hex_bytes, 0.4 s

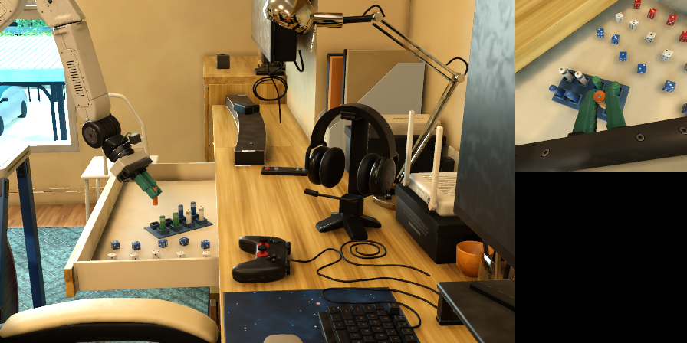R -276 543 1541, 66 69 -29, -41 0 -91, 13. Camera 651, 0 30 95, 100 0 0

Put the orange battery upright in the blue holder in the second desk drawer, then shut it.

7907FC813800800800FFF
